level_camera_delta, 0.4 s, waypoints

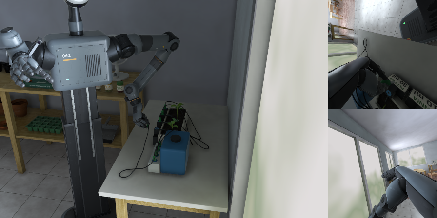R -406 361 992, 76 47 -45, -24 -44 -87, 96, tips 17 -13 122, 29 106 123, 6 107 125, -18 107 121. L -91 875 1628, 67 73 16, 28 -44 86, 1, tips 17 -34 124, 25 -58 125, 6 -45 64, -14 -43 56. Base. Camera 997, 0 43 90, 100 -1 0

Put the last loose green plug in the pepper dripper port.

R500500500 L511488500468482498499t503491498i499509497m500500500r500500500 B500500500
